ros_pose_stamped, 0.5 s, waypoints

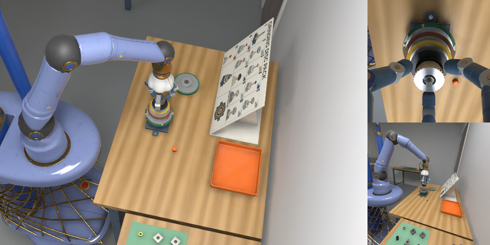R 410 239 154, -1 0 -100, 89 -45 0, 46, tips 0 -31 146, 27 15 146, -27 16 147. Base. Camera 559 -595 1402, -3 52 -86, 98 19 8
pose: {position: {x: 0.4102, y: 0.2388, z: 0.1542}, orientation: {x: 0.852, y: 0.523, z: -0.003, w: 0.000}}
gripper: {position: 0.0457}
thumb: {thumb_x: 0.0000, thumb_y: -0.0310, thumb_z: 0.1464}
index: {index_x: 0.0266, index_y: 0.0153, index_z: 0.1464}
middle: {middle_x: -0.0267, middle_y: 0.0155, middle_z: 0.1465}
base: {forward: 0.0000, left: 0.0000, turn_left: 0.000}

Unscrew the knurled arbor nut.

pose: {position: {x: 0.4105, y: 0.2383, z: 0.1545}, orientation: {x: 1.000, y: 0.016, z: -0.002, w: 0.001}}
gripper: {position: 0.0458}
thumb: {thumb_x: 0.0000, thumb_y: -0.0306, thumb_z: 0.1466}
index: {index_x: 0.0260, index_y: 0.0155, index_z: 0.1466}
middle: {middle_x: -0.0266, middle_y: 0.0158, middle_z: 0.1468}
base: {forward: 0.0004, left: -0.0006, turn_left: 0.000}
